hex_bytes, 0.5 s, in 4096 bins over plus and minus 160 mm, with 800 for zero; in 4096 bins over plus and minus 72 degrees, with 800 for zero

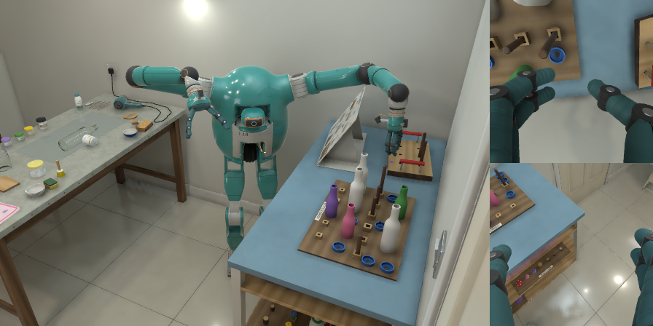R -146 688 1391, 31 65 -70, -91 0 -41, 126, tips 0 -75 146, 12 74 147, -12 74 147. L 588 817 1459, 9 99 -7, 61 0 80, 35, tips 0 26 146, 12 -25 147, -12 -25 147. Base. Camera 1037, -1 51 86, 100 1 0

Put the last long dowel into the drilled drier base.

8008008008008008000008008008008008008008008008008886198E28087F18E8B91800800800800800800800800800800800800
